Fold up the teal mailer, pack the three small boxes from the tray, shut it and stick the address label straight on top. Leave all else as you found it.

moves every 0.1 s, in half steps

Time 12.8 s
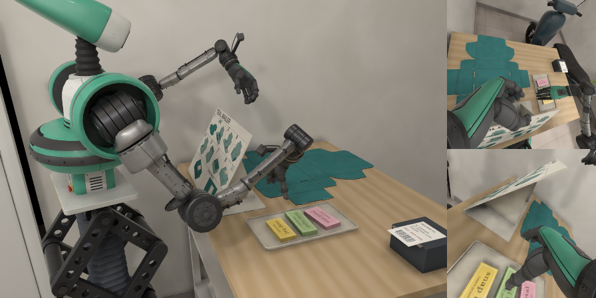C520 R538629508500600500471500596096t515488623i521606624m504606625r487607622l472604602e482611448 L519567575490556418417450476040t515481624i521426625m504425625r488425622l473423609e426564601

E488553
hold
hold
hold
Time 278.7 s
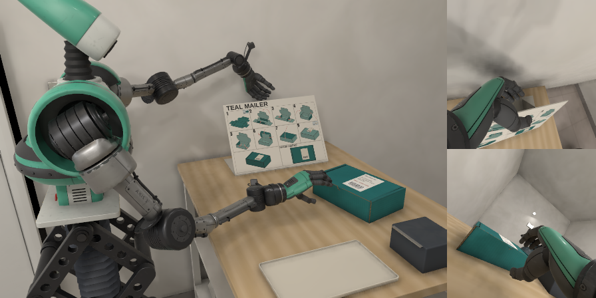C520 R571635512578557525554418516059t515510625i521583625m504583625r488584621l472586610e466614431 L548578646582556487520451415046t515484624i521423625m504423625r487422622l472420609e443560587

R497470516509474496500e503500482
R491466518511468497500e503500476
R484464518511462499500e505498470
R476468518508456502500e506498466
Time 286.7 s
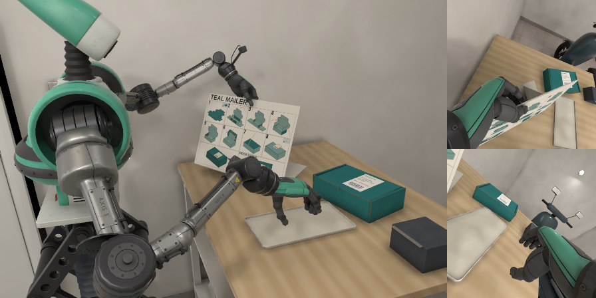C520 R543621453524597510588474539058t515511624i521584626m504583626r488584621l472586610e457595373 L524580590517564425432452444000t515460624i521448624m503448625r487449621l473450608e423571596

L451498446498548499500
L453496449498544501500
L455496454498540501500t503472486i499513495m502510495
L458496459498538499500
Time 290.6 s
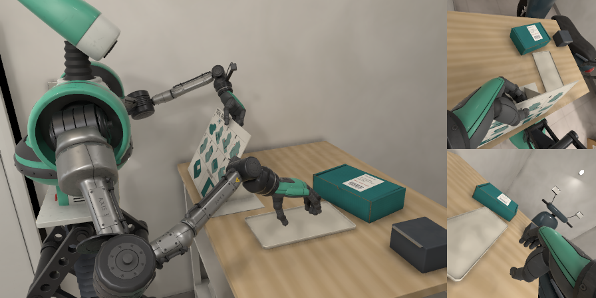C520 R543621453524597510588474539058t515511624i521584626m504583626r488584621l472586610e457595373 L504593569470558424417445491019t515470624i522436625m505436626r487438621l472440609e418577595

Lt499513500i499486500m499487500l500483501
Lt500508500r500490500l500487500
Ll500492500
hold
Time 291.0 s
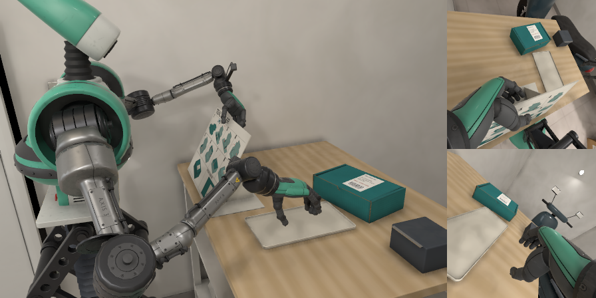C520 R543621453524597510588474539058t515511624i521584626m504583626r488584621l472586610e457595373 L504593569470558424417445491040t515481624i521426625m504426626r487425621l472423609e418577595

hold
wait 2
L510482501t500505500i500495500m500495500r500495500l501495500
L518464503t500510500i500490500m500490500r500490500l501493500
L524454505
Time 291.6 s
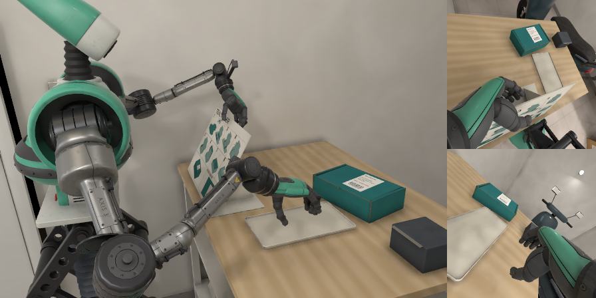C520 R543621453524597510588474539058t515511624i521584626m504583626r488584621l472586610e457595373 L505590569470558424417445491045t515483624i521423625m504423626r487422621l472420610e421576595

L523452507l500495500
L531438509500502500500
L530424511
L503422511
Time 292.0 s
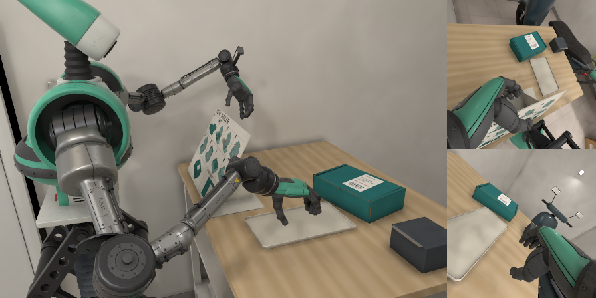C520 R543621453524597510588474539058t515511624i521584626m504583626r488584621l472586610e457595373 L511577572469558424417445492060t515490624i521416625m504416626r487415621l473413610e430570592

L468426511
L438434513e460480524
L430444513e443472531
L452466509e456476523
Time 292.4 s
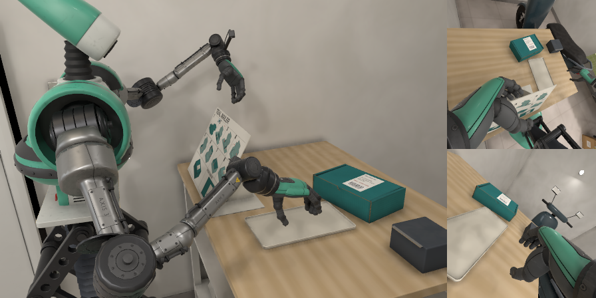C520 R543621453524597510588474539058t515511624i521584626m504583626r488584621l472586610e457595373 L503564574470558425417445491060t515491624i521416625m504416626r487415621l473414610e424565597

hold
L501500498
L502502499
hold
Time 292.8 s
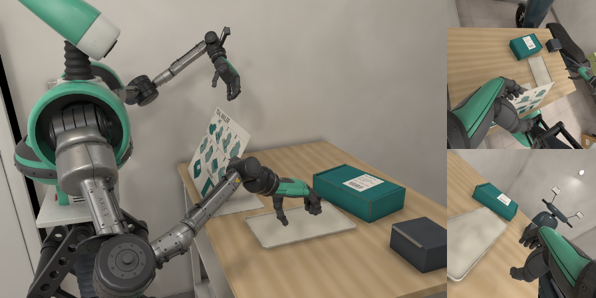C520 R543621453524597510588474539058t515511624i521584626m504583626r488584621l472586610e457595373 L499562574469558425417445491060t515491624i521416625m504416626r487415621l473414610e422564598

hold
hold
hold
hold
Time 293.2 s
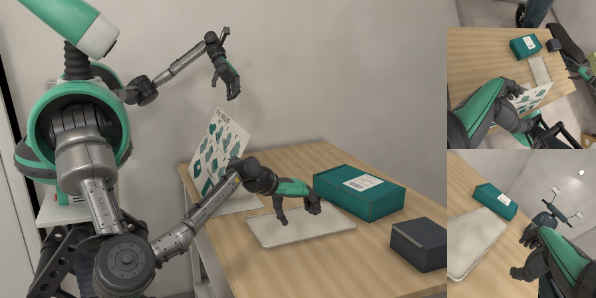C520 R543621453524597510588474539058t515511624i521584626m504583626r488584621l472586610e457595373 L499562574469558424417445491060t515491624i521416625m504416626r487415621l473414610e422564598

hold
hold
hold
hold
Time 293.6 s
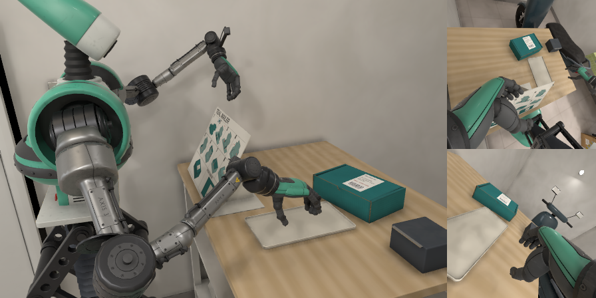C520 R543621453524597510588474539058t515511624i521584626m504583626r488584621l472586610e457595373 L499562574469558424417445491060t515491624i521416625m504416626r487415621l473414610e422564598

hold
hold
hold
hold
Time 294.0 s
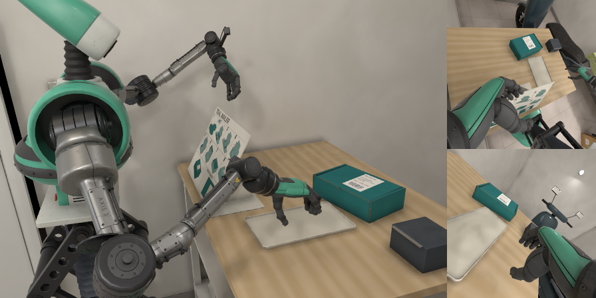C520 R543621453524597510588474539058t515511624i521584626m504583626r488584621l472586610e457595373 L499562574469558424417445491060t515491624i521416625m504416626r487415621l473414610e422564598

done
